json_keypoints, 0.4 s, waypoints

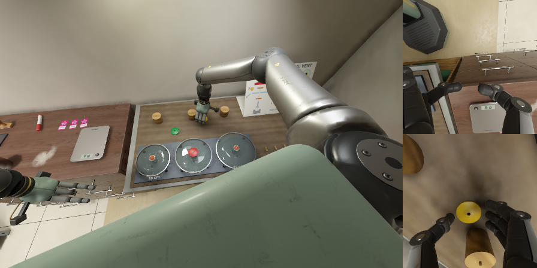R 610 -246 36, 1 0 -100, -70 71 0, 58, tips 0 -39 145, 23 37 147, 0 37 147, -23 38 147. L 384 442 156, 0 0 -100, 42 91 0, 27, tips 0 23 129, 23 -102 130, 0 -21 130, -23 -103 129. Base. Camera 116 -25 735, 47 -20 -86, -38 -92 0
{"right": {"points": [609.8, -246.4, 155.6, 637.9, -274.0, 35.7, 583.0, -218.2, 35.6], "thumb": [0.0, -38.8, 145.0], "index": [23.0, 37.4, 147.0], "middle": [0.0, 37.2, 146.5], "ring": [-23.0, 37.5, 146.8]}, "left": {"points": [383.0, 441.9, 276.4, 393.3, 463.2, 156.5, 373.8, 421.0, 156.4], "thumb": [0.0, 22.9, 128.8], "index": [23.0, -102.0, 129.7], "middle": [0.0, -21.3, 130.2], "ring": [-23.0, -102.6, 129.0]}, "base": [0.0, 0.0, 0.000]}

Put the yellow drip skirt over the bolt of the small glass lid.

{"right": {"points": [609.9, -247.2, 144.8, 638.3, -275.1, 25.0, 583.1, -218.9, 24.7], "index": [23.0, 37.8, 147.0], "middle": [0.0, 37.6, 146.5], "ring": [-23.0, 37.9, 146.9]}, "left": {"points": [382.6, 442.0, 276.6, 393.0, 463.4, 156.6, 373.4, 420.9, 156.5], "thumb": [0.0, 22.8, 128.8], "index": [23.0, -102.5, 129.4], "middle": [0.0, -21.5, 130.3], "ring": [-23.0, -102.4, 128.9]}, "base": [0.2, 0.0, 0.000]}
